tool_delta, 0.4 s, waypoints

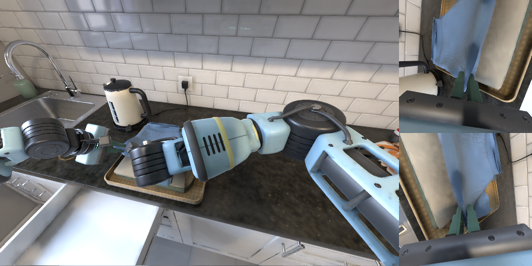R -87 392 299, 2 78 63, 19 -62 76, 9. L -281 388 353, 30 77 56, -21 63 -75, 8. Base. Head 0 42. Camera 1411, 0 67 74, 100 0 0

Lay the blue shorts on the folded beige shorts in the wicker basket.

R499468507499500500498 L500532507497500498498 B500500500
